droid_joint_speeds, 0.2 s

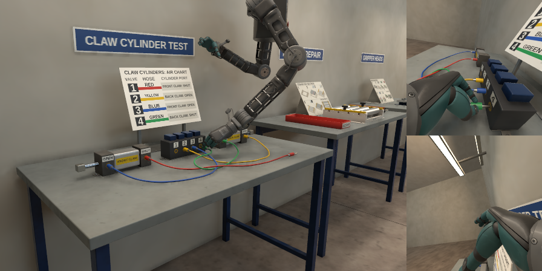R joints -1 15 -34 126 80 -49 -12, 299 118 520, -34 85 -41, 60 53 60, 96, tips 15 -12 123, 21 106 124, 4 106 125, -13 107 122. L joints -40 13 5 82 80 16 9, 247 421 48, 63 -24 -74, -35 -94 1, 0, tips 12 -38 122, 17 -57 125, 6 -46 63, -11 -43 55. Torso joints 663. Base. Camera -112 1824 413, 25 -94 -21, -97 -26 1

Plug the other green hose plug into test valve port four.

[0.00, 0.00, 0.00, 0.00, 0.00, 0.00, 0.00, 0.00, 0.000, 0.000, 0.000, 0.000, 0.000, 0.000, 0.000, 0.000, 0.000, 0.000, 0.000, 0.000, 0.00, -0.06, 0.04, 0.04, 0.04, -0.03, -0.10, 1.00, 0.000, 0.000, 0.000, 0.000, 0.000, 0.000, 0.000, 0.000, 0.000, 0.000, 0.000, 0.000, 0.000, 0.000, 0.000, 0.00]
